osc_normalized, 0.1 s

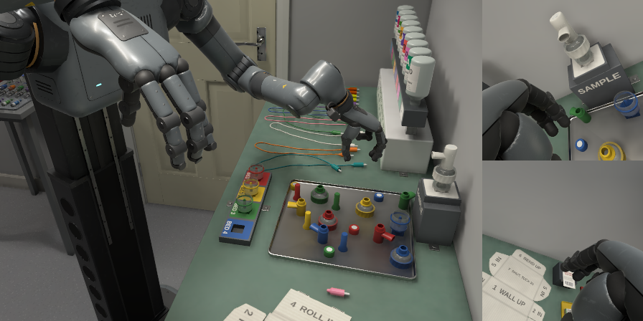R 516 -253 507, 0 0 -100, 100 0 0, 96, tips 17 -13 122, 29 106 124, 6 107 125, -18 107 121. L 529 338 176, -1 1 -100, -74 -67 0, 48, tips 17 -14 124, 26 -79 125, 6 -79 125, -13 -40 67. Base. Camera 851 -529 729, -53 66 -53, 79 61 -4

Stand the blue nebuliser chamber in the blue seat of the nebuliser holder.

[0.000, 0.000, 0.000, 0.000, 0.000, 0.000, -1.00, 0.000, 0.000, 0.000, 0.000, 0.000, 0.000, 0.000, 0.000, 0.000, 0.000, 0.000, 0.000, 0.114, -0.008, 0.031, -0.003, -0.006, 0.223, -0.01, 0.000, 0.000, 0.000, 0.000, 0.000, 0.000, 0.000, 0.000, 0.000, 0.000, 0.000, 0.000, 0.000, 0.000, 0.000]
